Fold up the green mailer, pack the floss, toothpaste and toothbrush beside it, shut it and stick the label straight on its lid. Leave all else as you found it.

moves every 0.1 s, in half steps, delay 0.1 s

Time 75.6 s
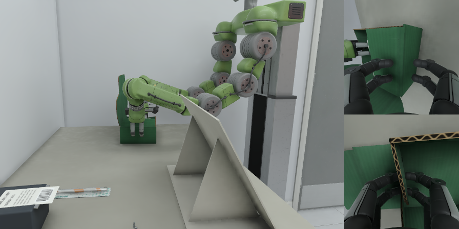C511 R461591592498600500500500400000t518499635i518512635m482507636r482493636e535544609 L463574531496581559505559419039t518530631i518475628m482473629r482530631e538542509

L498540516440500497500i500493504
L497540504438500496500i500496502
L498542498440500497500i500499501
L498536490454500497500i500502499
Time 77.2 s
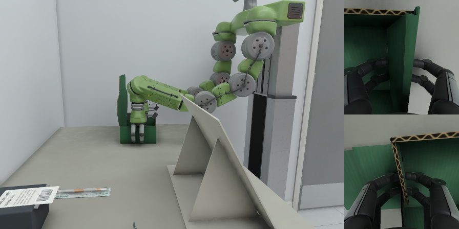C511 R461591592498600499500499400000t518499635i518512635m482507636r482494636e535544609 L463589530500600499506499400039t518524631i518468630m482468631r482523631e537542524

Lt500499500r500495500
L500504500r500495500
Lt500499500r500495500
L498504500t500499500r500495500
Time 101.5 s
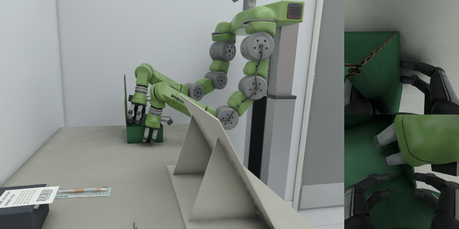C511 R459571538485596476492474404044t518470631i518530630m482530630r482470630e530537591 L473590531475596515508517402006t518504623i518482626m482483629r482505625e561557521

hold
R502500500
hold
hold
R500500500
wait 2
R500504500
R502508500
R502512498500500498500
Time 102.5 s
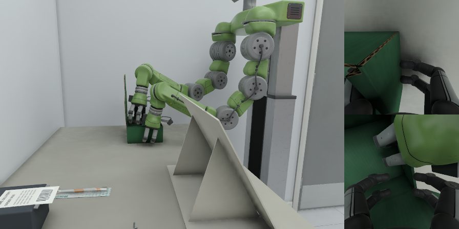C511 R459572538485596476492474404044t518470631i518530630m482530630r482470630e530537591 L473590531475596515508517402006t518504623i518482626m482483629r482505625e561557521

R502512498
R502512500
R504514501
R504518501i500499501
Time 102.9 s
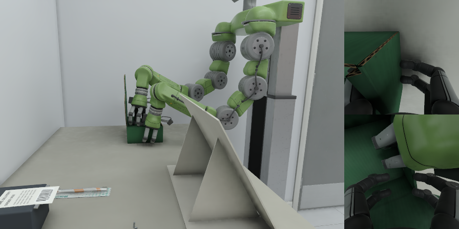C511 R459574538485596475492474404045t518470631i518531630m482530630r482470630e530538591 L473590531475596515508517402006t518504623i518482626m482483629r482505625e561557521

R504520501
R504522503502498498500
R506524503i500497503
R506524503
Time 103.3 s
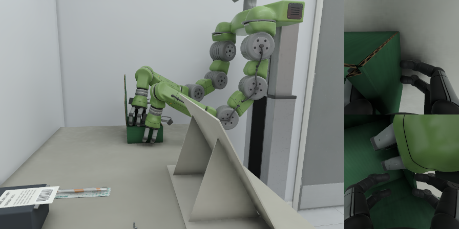C511 R459575537486596474493473404046t518470631i518533629m482529630r482470630e530539591 L473590531475596515508517402006t518504623i518482626m482483629r482505625e561557521

Ri500495503
hold
Ri500494504
Rm500501502
Ri500493504
R503524505i500493504
R506528503
R506532503i500492503
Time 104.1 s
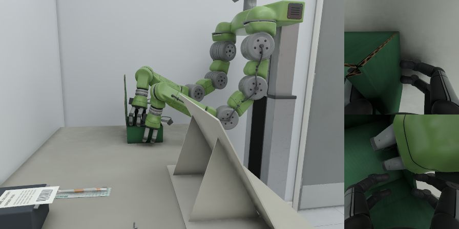C511 R459574537486595474493472404046t518470631i518532630m482529631r482470630e530539592 L473590531474596515508517402006t518504623i518482626m482483629r482505625e561557521

R508536503m500502501
R508538503
R510540504i500492504m500503501
Ri500491504
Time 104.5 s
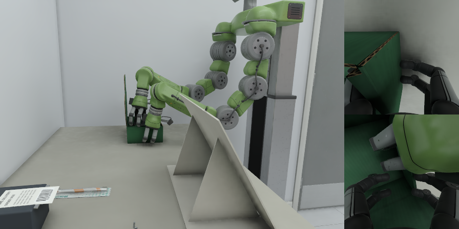C511 R459575537485595473492471404045t518470631i518532629m482528630r482470630e531539592 L473590531474596515508517402006t518504623i518482626m482483629r482505625e561557521

hold
Rm500504502
hold
Ri500490504
R507536505
R505524505m500505502
R501512506
R497498506i500489504
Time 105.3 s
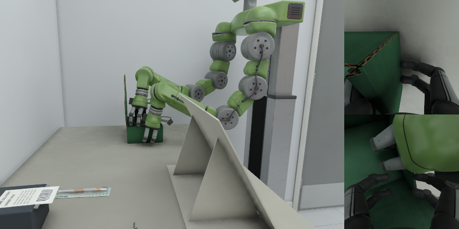C511 R459574537486595473492472404045t518470631i518531632m482531631r482470630e530539592 L473590531475596515508517402006t518504623i518482626m482483629r482505625e561557521

R493490507506496501500
R491488509509482505500i500490500m500498499
R488492510511468510500i500491497m500497499
R492500511507474507500i500491495
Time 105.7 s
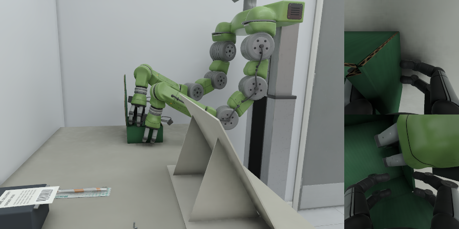C511 R458572538487596476501476403044t518470631i518530637m482532631r482470630e529537591 L473590531475596515508517402006t518503623i518482626m482483629r482504625e561558521

R499510508504488503500i500491494
R503518507i500492494
R505522507
R505526507i500492496
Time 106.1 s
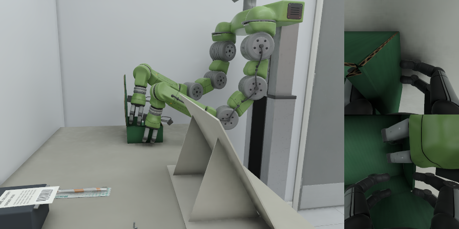C511 R458573539487596476509478403037t518470631i518524630m482530631r482470630e529537591 L473590531475596515508517402006t518504623i518482626m482483629r482505625e561557521

R504520503i500501499
R504520503i500504501
R504524503i500506503
R506528501i500506504
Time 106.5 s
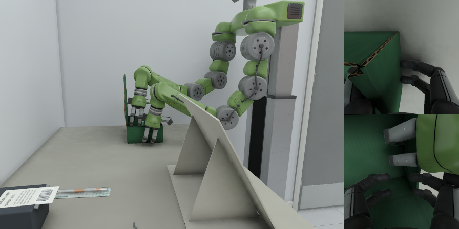C511 R458575539486596476510477403038t518470631i518525626m482530631r482470630e529538592 L473590531474596515508517402006t518504623i518482626m482483629r482505625e561557521

R506530501i500506505
R506530501i500505505
Ri500504505
Li500515494m500513492
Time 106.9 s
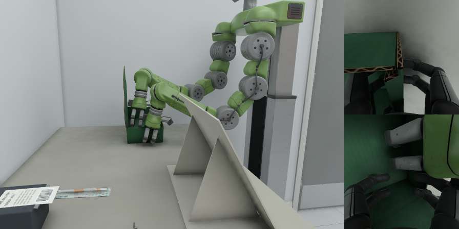C511 R459577539487596475510476403046t518470631i518532630m482530631r482470630e530539592 L473590531474595515509518402006t518504626i518482626m482485627r482507626e561558521

Ri500499502 L503516505
R502512502i500497502
Ri500496501
Ri500495501
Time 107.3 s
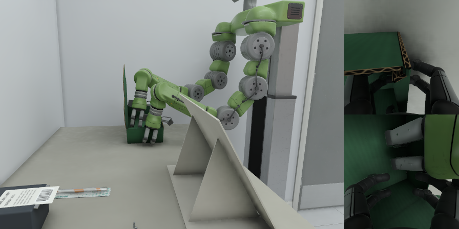C511 R459577539487596475510476403047t518470631i518534632m482530631r482470630e530539592 L473590531474595515509518402006t518505626i518483626m482485627r482508626e561558521

R501506504i500494500
R499500508
R496496510i500494499
R496494510
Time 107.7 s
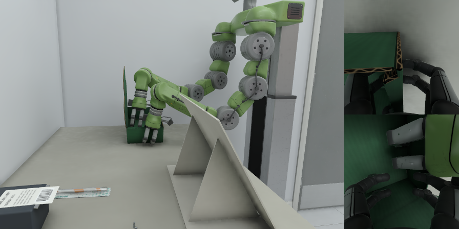C511 R458576540487596475510477403043t518470631i518530632m482530631r482470630e530539592 L473590531474595515509518402006t518505626i518483626m482485627r482507625e561558521

R495488507i500498499
R495484505 Lr500490495
R498480502500508500500i500502499
R502480500498514498500i500503500
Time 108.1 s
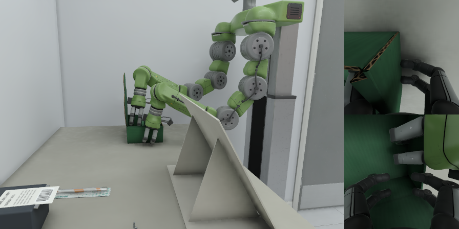C511 R457574541487596477509478403040t518470631i518526631m482530631r482470630e529538592 L473591531474595515508517402006t518504625i518483626m482484627r482505624e561558521

R505482497498518498500i500503500
R505486493498518498500 Lm500515491r500492496
R506494487498512500500
R504498486
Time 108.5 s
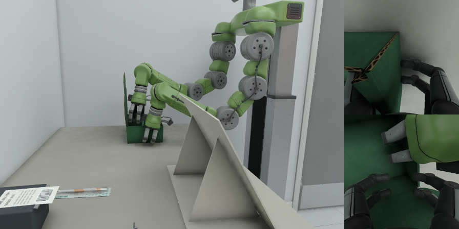C511 R458571540485596477497476403043t518470631i518529631m482530631r482470630e529537592 L473591531474595514508517402006t518504625i518483626m482484627r482505624e561558521

R504500490 Li500516493r500492497
R501498496500500500500
hold
hold
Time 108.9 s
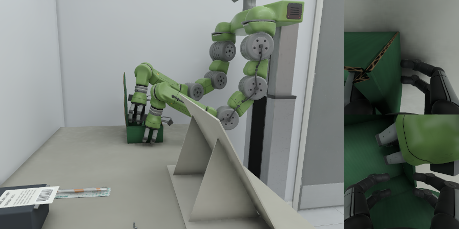C511 R458571538485596477496476403043t518470631i518529631m482530631r482470630e529537591 L473591531474595514508517402006t518504625i518483626m482484627r482506625e561558521

hold
R502504498500502500500
R505508495
R505510495
R502510498
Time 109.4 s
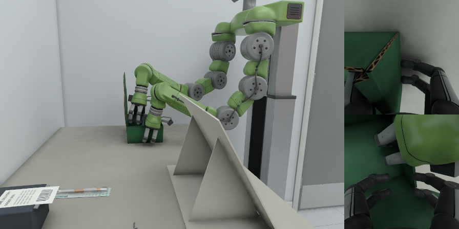C511 R459572537485596477495476403043t518470631i518529631m482530631r482470630e530537590 L473591531474595514508517402006t518504625i518483626m482484627r482506625e561558521

R502510502
R501508504 Li500516492r500493498
R501508504
R501510506
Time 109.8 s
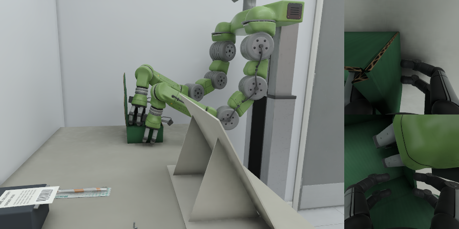C511 R459573538485596477495476403044t518470631i518530630m482530631r482470630e530538591 L473591531474595514508517402006t518504625i518483627m482484627r482505625e561558521

R501512506
R501512506
R503516507
R503520507i500497502
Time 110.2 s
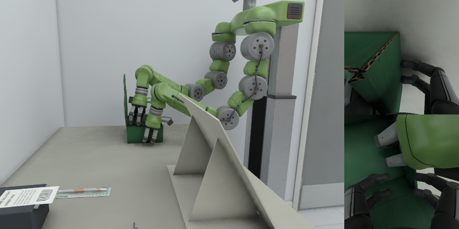C511 R459573538485596476495475403045t518470631i518532629m482530631r482470630e530538591 L473591531474595514508517402006t518504625i518483627m482484628r482505625e561558521

R505524507
R505526507 Li500516490m500516489r500494498
R505532507i500495503
R507534507i500494504
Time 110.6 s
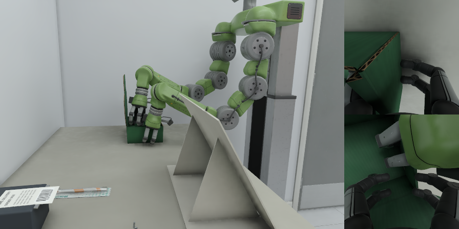C511 R459574539485596475495474404047t518470631i518533628m482530631r482470630e531539592 L473591531474595514508517402006t518504625i518483627m482483628r482505625e561558521

R507538507
R507540507i500492505
R507540509i500491506
Ri500490506
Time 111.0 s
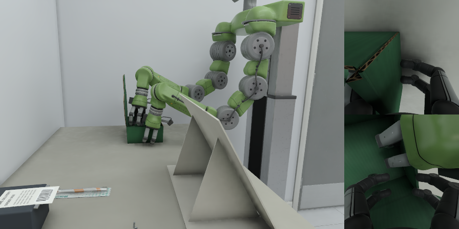C511 R459574539485595473495472404048t518470631i518535627m482530631r482470630e531540593 L473591531474595514508516402006t518504625i518483626m482484628r482505625e561558521

R507540507i500489506 Lt500492497i500517490r500495499
Ri500488506
Ri500487507
Ri500486507
Ri500485507 L498502500500500500500
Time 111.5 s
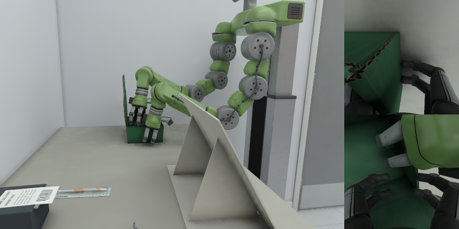C511 R459574539485595473495472404049t518470631i518535628m482530631r482470630e531540593 L473591531474595514508516402006t518504625i518483626m482484628r482505625e561558521

Ri500484506
Ri500484506
hold
Ri500484505 L498502500500500500500
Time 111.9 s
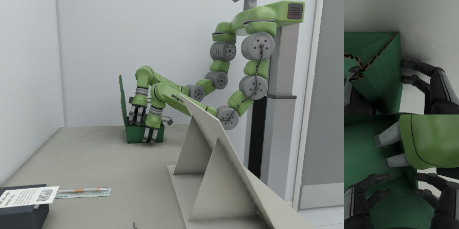C511 R459573539485595473495472404047t518470631i518533630m482530631r482470630e531540593 L473590532474596513508516402006t518505626i518483627m482484628r482505625e561558521

Ri500484505
Ri500483504
hold
Ri500483504 Lt500492497i500516490r500495499
R507548509 Lt500496499i500508496m500508496r500497500
R506552511 Lt500499500i500501500m500501500r500499500
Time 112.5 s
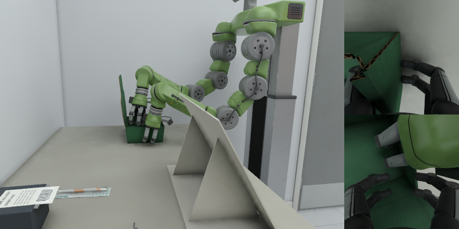C511 R459573539485595473495471404046t518470631i518532631m482530631r482470630e531539593 L473590532474596512508515401006t518505626i518483627m482484628r482506626e561557521

R508554513i500482503 L498502500
R508556513512500500500
R508558513
R508560513i500481503
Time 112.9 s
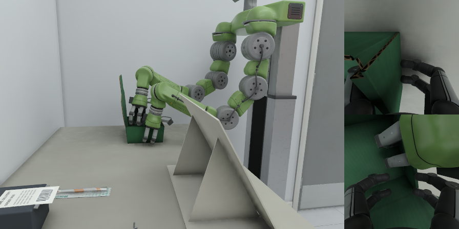C511 R459574539485595472494471404046t518470631i518533630m482530631r482470630e531540593 L473590531474596513508516402007t518505626i518481628m482482629r482505626e561558521

hold
Ri500480503 Li500503498m500503498
Li500504499m500504498
Ri500479503 Li500504498
Li500505498
Ri500478502 Lm500505497
Li500505497
Li500506497m500506496r500499499
Ri500477502 Lt500503503i500502500m500502500r500503503
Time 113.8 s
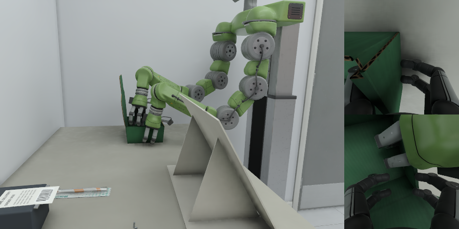C511 R459574539485595472494471405047t518470631i518533630m482530631r482470630e531540593 L473590531474596513508516402007t518505626i518482628m482482629r482505626e561558521

Lt500500501i500507498m500508497r500497500
Lt500494497i500514494m500515492r500489495
Ri500476502 Lt500489493i500520490m500521488r500483489
hold
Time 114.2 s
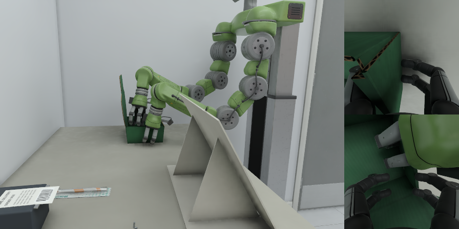C511 R459574539485595472494471405047t518470631i518533630m482530631r482470630e531540593 L473590532474596513508516402006t518505628i518483628m482484629r482506627e561558521

hold
hold
L500508500
L504518499504500499500
L506524499
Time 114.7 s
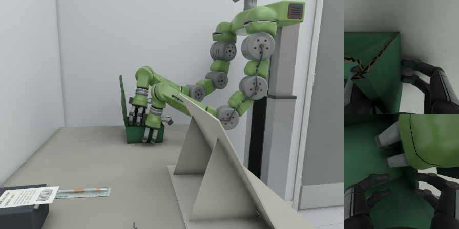C511 R459574539485595472494471404047t518470631i518533630m482530631r482470630e531540593 L473591532473596513509515402005t518505628i518483628m482484629r482506627e561558521

L506528499
Ri500475501 L508530501
hold
hold
R505546509 L506528501
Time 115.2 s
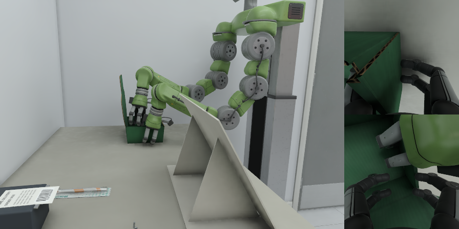C511 R459574539485595472494471404047t518470631i518533630m482530631r482470630e531540593 L473591532473595514509517402005t518505627i518483628m482484629r482505626e561558521

R503534507 L506526501
R502524502 L506522501500502498500
R502514502 L504518501500500500500
R501502504i500479498 L502512500
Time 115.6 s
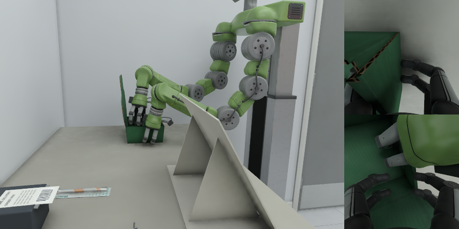C511 R459573538486595474494473404042t518470631i518528633m482530631r482470630e530538592 L473591532473595514508517402005t518504627i518483628m482484629r482505627e562558521

R503492509i500481496 L502508498
R506474515i500493496 L501506494
R507454519i500513499 L500506486
R511462534502496500500i500518501 L500508472
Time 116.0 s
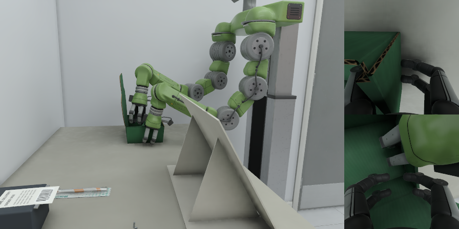C511 R459570540485596477494476403024t518470631i518511630m482530631r482470630e530538592 L473591531473595513509516402005t518505627i518484628m482484629r482505627e562558521

R511478548502492498500i500515501 L500508460
R508490566505488495500i500508500 L498508447
R508494580505486495500 L495508439
R509496586505484493500 L496508435500498500500
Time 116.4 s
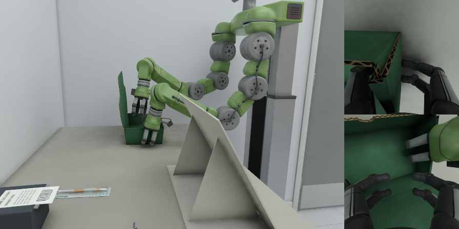C511 R461564552488597478500478403042t518470631i518529631m482530631r482470630e532536598 L472591522473595514509517402005t518505628i518484628m482484629r482505628e561557518

R509498588507484493500 L498508437
R509496588507484493500 L499508441
R509496584507486493500 L500508449
R506498566505488495500e508474526 L500508464t500490492i500517491m500519489r500483488e497502491
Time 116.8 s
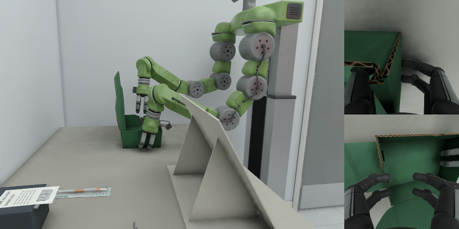C511 R463563570494598480510481402043t518470631i518529631m482530631r482470630e534533605 L471591510473595514509517402005t518505628i518484628m482484629r482505628e559557514

R503500543505492497500e507474517 L500508476e495502493
R503500521 Le499502496
L503508494
hold
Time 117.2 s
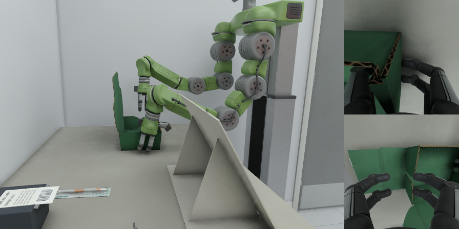C511 R464563578497598482515483403043t518470631i518529631m482530631r482470630e535530607 L470591506473595514509517402005t518505628i518484628m482484629r482505628e558557513

hold
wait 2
R502500498
R503500496
hold
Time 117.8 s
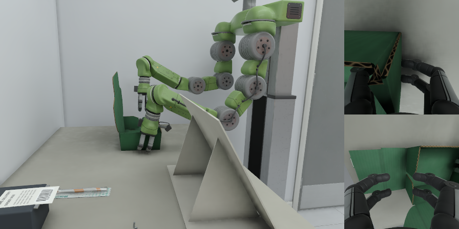C511 R464563578497598482514483403043t518470631i518529631m482530631r482470630e535530607 L470591506473595513509516402005t518505628i518484628m482484629r482505628e558557513

hold
hold
Lt500495496i500509496m500510495r500491494
L502506500t500499500i500501500m500501500r500499500
L502504498t500501500i500499500m500499500r500501500
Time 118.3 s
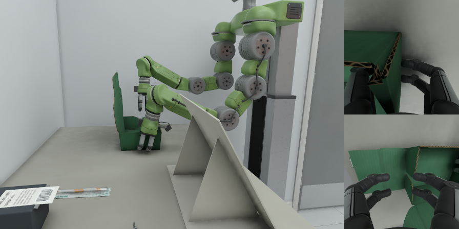C511 R464563577497598482514483403043t518470631i518529631m482530631r482470630e535530607 L470591506473595513509516402005t518505628i518484628m482483629r482505628e558557513

L502502500t500502500i500499500m500499500r500502500
L499500504497500493500t500503500i500499500m500499500r500503500
L497494508492500485500t500503500i500498500m500498500r500503500
L495490509489500478500t500514503i500490501m500492500r500513501
